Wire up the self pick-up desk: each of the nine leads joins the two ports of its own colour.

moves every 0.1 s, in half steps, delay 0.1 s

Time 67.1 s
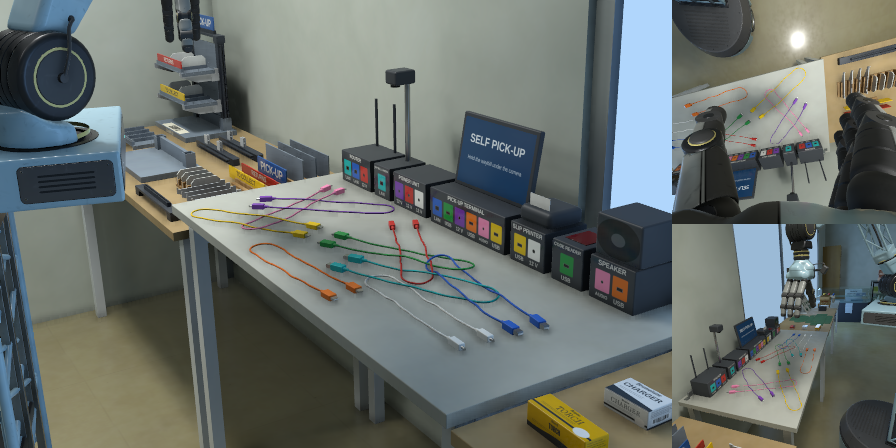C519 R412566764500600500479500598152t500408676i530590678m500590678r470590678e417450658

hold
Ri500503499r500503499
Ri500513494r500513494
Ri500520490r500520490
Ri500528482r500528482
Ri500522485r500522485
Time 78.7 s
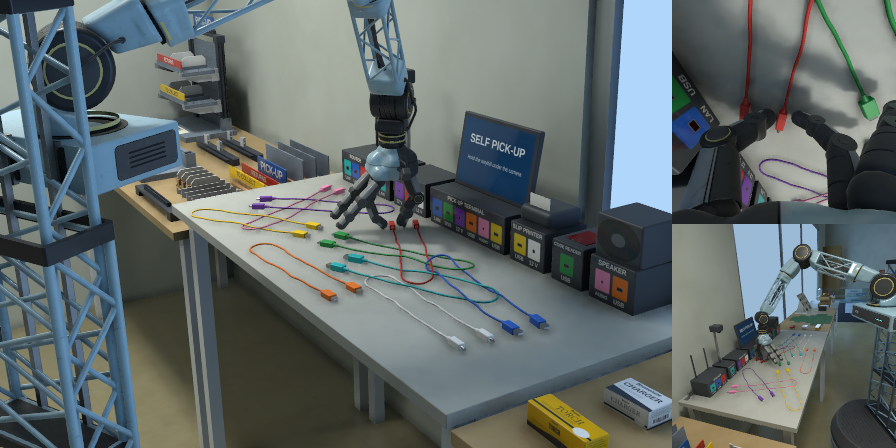C519 R524670740499600506402500478020t500477676i530625657m500521678r470625657e496513667

R500508500
R500500500
hold
hold
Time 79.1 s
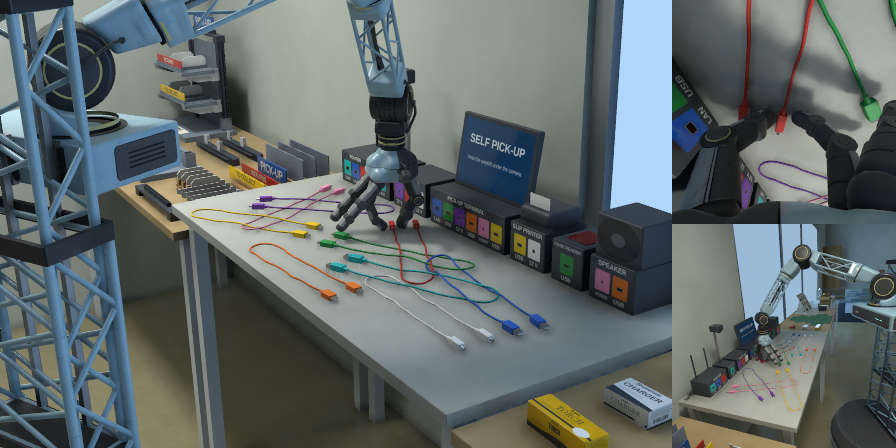C519 R524670740499600506402500478020t500477676i530625657m500521678r470625657e496513667

hold
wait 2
R499502503
R500502504
hold
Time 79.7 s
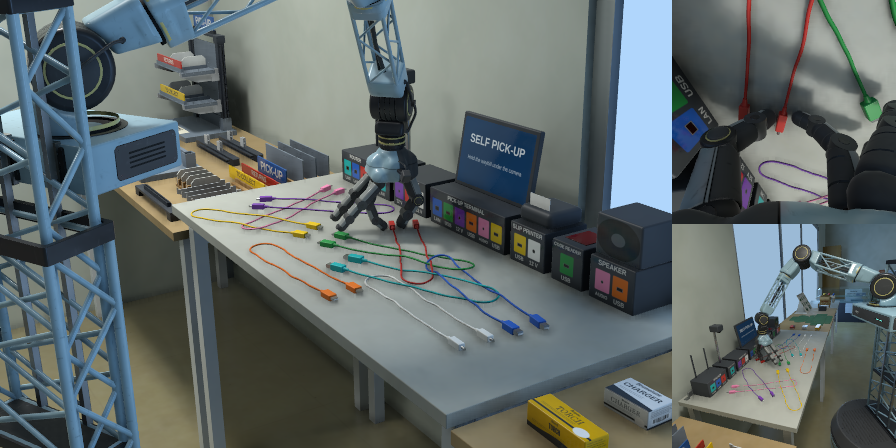C519 R524670741499600506402500478020t500477676i530625657m500521678r470625657e496513668

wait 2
Rt500503500m500496500
Rt500505500m500495500
Rm500495500
Rt500505500m500495500
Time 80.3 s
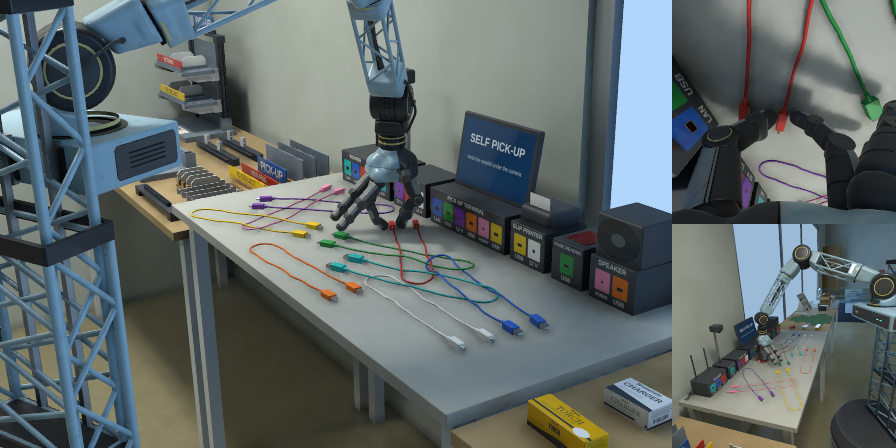C519 R524670741499600506402500478013t500480676i530625657m500517678r470625657e496513668

Rt500505500m500495500
Rt500502500m500498500
Rt500505498i500498502m500490496r500498502
R498504501t500511495i500494505m500481491r500494505
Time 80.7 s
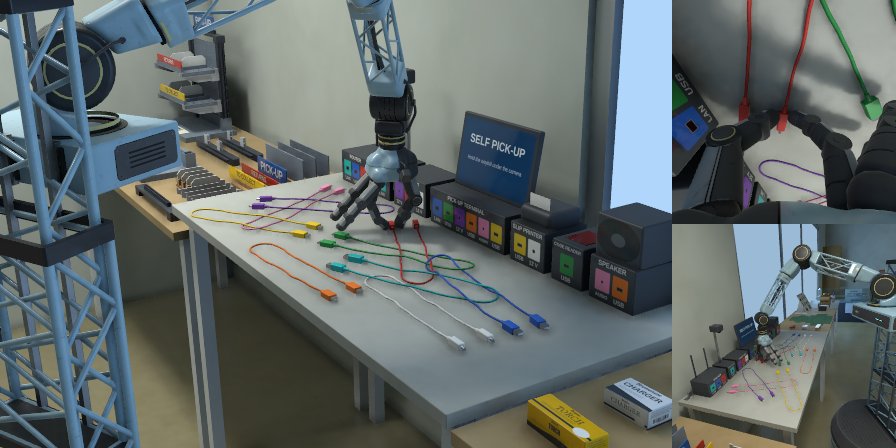C519 R524670741499600506402500478010t500482676i530625657m500515679r470625657e496513668

Rt500516492i500493506m500474486r500493506
Ri500492506m500476488r500492506
R499498498t500516493i500492506m500476488r500492506
R499492498i500492506m500476489r500492506
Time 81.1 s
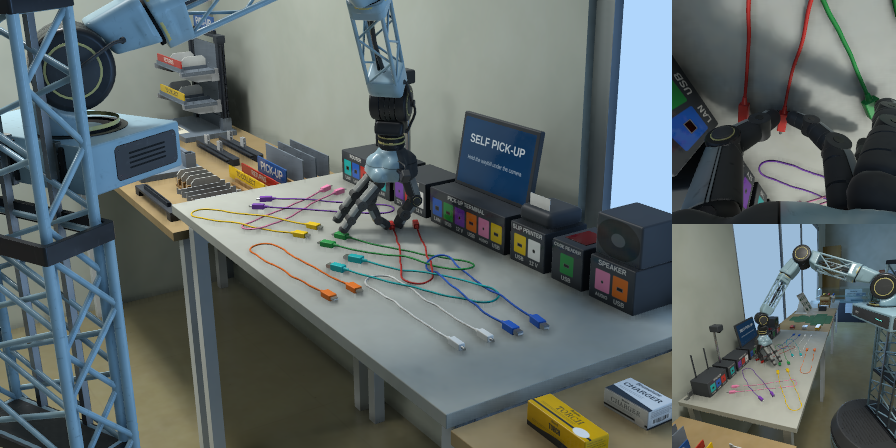C519 R524670741499600506402500478007t500483675i530616664m500513677r470616664e496513668

R500482500i500492505r500492505
R500472500i500492505r500492505
R500462500i500492505r500492505
R500456500i500492505r500492505
